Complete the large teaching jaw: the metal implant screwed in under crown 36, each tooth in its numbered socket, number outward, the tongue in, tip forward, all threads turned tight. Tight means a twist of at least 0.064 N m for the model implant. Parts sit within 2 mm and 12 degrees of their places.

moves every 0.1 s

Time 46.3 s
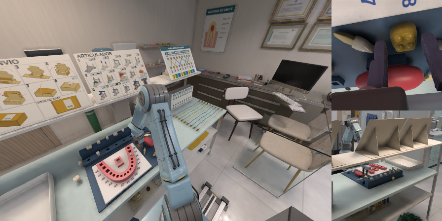C534 R453666381503600503430500571038e486549347

R499511500499500500495
R500506500
R499502501
R499500501
hold
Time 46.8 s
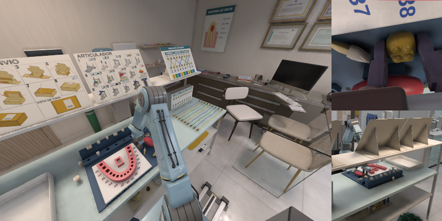C534 R453669381503600502430501571033e485551349

R500500501500500500467
hold
R500500500
hold
hold
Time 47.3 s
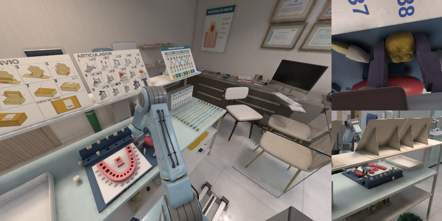C534 R453669381503600502430501571030e485551349

hold
R499495498500503500500
R498491496500508501500
R496489493500516501500
R493489490500524500500
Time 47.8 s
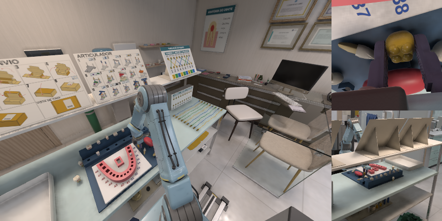C534 R451666379502600501444500583030e485549346

R491488486500530500500
R491487485500533500500
R490487484500535500500
R490487484500535500500
R490487484499535500500
